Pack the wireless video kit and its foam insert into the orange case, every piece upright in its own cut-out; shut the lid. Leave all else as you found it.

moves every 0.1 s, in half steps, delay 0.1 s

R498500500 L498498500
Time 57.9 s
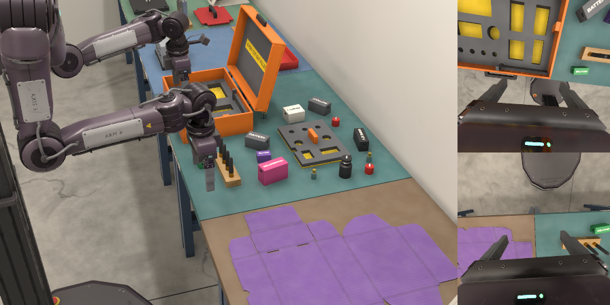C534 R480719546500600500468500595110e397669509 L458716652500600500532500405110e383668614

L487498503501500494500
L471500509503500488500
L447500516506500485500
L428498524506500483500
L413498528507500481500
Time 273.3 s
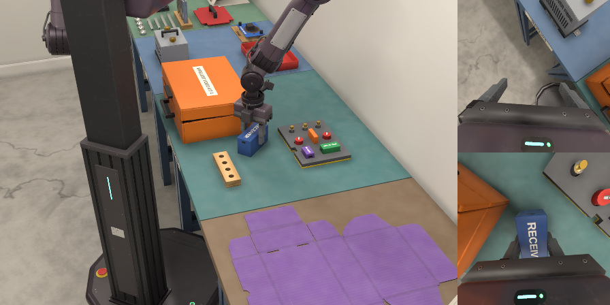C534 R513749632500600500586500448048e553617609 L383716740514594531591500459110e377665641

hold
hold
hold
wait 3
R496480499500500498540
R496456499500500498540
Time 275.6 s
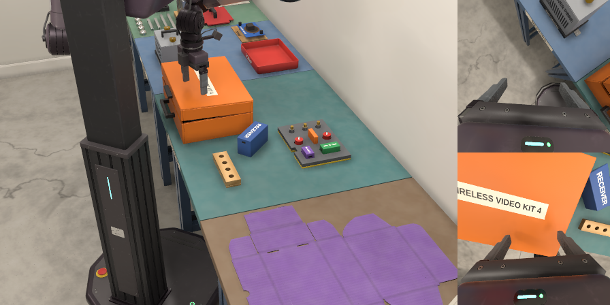C534 R466717663500600500555500416098e540632652 L383716740514594531591500459110e377665641

R410498557500524500500e404476615
R420500549500522500500e412470590
R435502538500522500500e426470567
R457508525500522500500e449478541
R476514513501522502500e473494516
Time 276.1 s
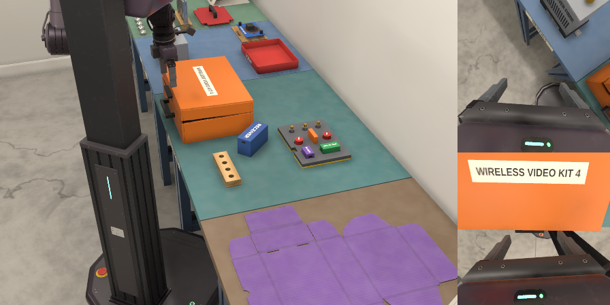C534 R444718677501600500533500406098e513625682 L382716741514594531591500459110e377665641

R493510504501514502500e493502502
Re500502498
R500498498500500500500
hold
hold
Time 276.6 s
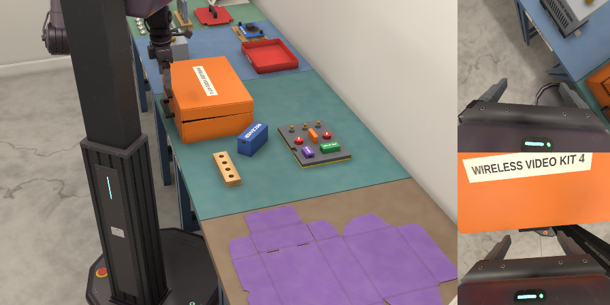C534 R443719678500600500527500404098e512625683 L383716741514594531591500459110e377665641

hold
hold
R503500497
R505500495
hold
hold
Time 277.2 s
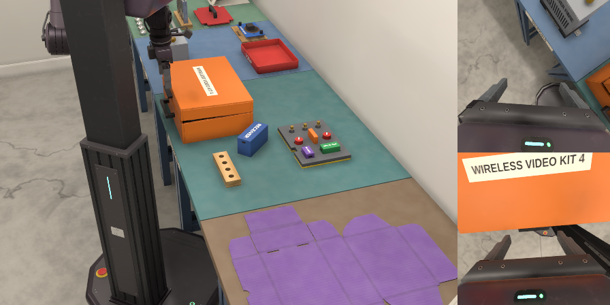C534 R443719677500600500528500404098e512625682 L382716741514594531591500459110e377665641

hold
R500508498
R502516499
R500526498
R501532496
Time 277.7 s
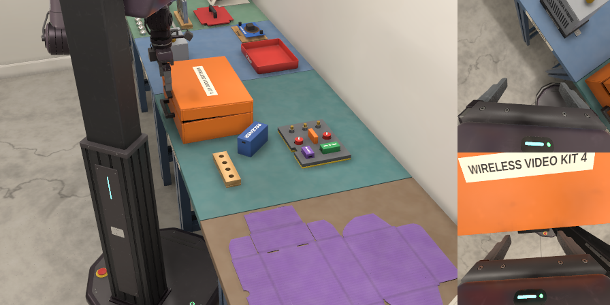C534 R443723678500600500528500404098e512627682 L382716741514594531591500459110e377665641

R501536496
R500534498
R500528498
R502520499
R500510498
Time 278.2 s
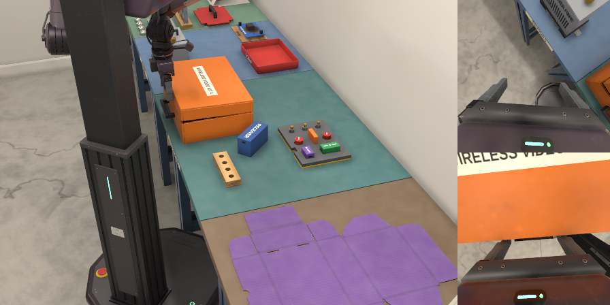C534 R443731678500600500528500404098e511631680 L382716741514594531591500459110e377665641

hold
hold
R501498496500500500470
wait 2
R500500498
hold
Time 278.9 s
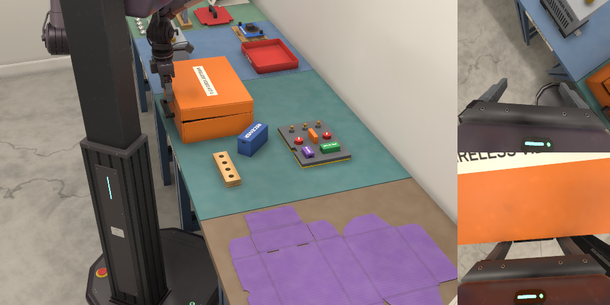C534 R443732677500600500528500404086e511631680 L382716741514594531591500459110e377665641

hold
hold
hold
R503486497
R505470497
R509454498
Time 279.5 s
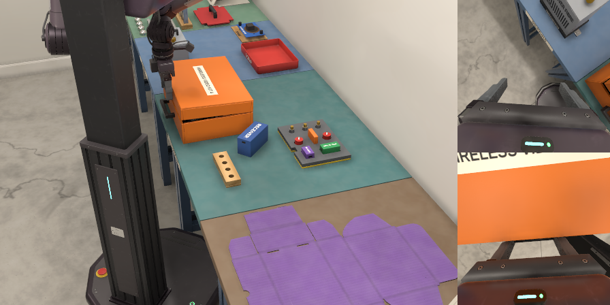C534 R443729678499600500527500404080e512630680 L382716741514594531591500459110e377665641

R513442499
R520430501
R528422505e524436518
R537414507e524400526
R547410509e533392516
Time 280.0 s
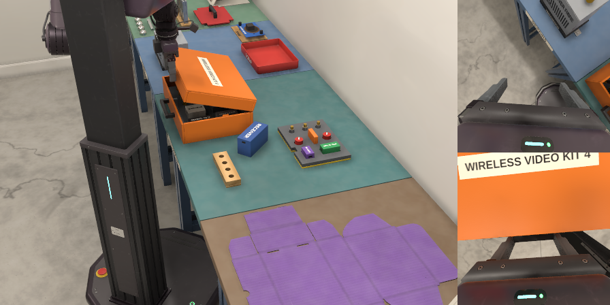C534 R448712679498600499528500404080e517621682 L382716741514594531591500459110e377665641

R558412514e537392501
R566416516e543396484
R574422518e554410464
R578430519
R584440520
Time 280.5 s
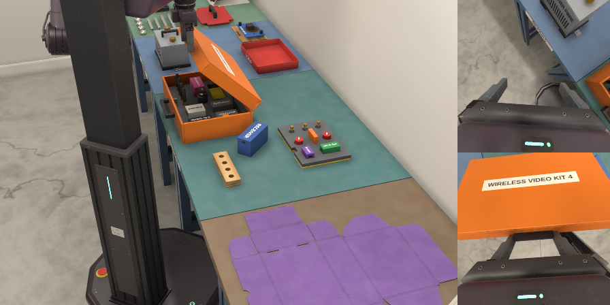C534 R465690684498600500528500404080e531593678 L382716741514594531591500459110e377665641

R587446521
R591454522
R593462523
R595472523
R597480525e530488435
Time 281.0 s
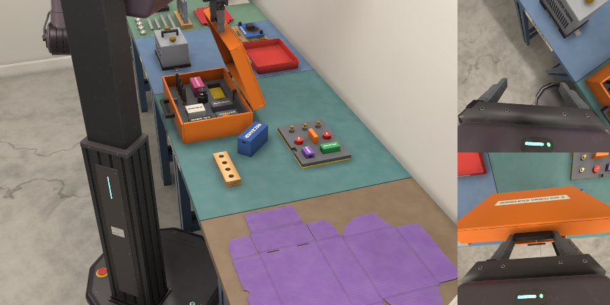C534 R492677692499600500528500404080e549582653 L383716741514594531591500459110e377665641

R599488526e524488442
R599496526
R589502522
R578494519
R556494514
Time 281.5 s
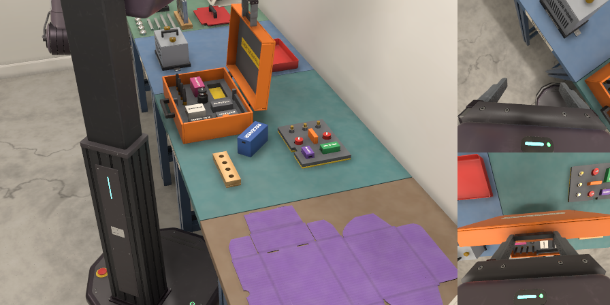C534 R514678698498600499527500404080e554582642 L383716741514594531591500459110e377665641

R538492511
R519488507
hold
R503484505
hold
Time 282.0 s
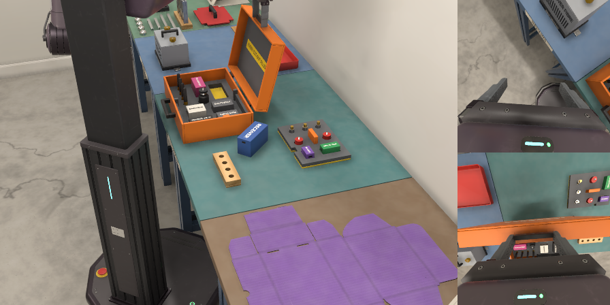C534 R521679699498600499527500404080e555583639 L383716740514594531591500459110e378665641

R503496505501498496518
hold
hold
hold
hold
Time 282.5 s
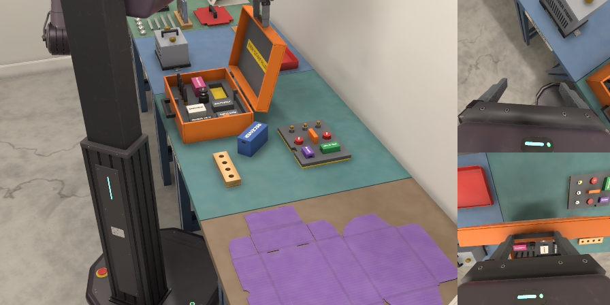C534 R522679700499600500527500404098e555583639 L383716740514594531591500459110e377665641

hold
hold
hold
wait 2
R496498499
R494498499
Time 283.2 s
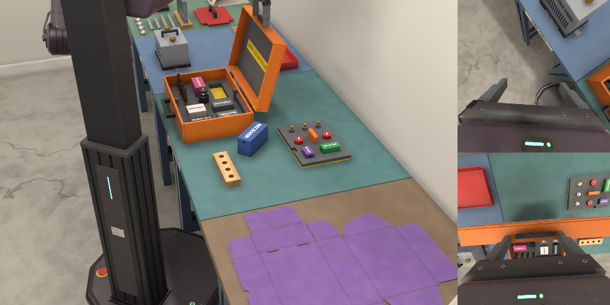C534 R522679700500600500528500404098e554583640 L383716740514594531591500459110e377665641

hold
hold
hold
R498480500
R495462497
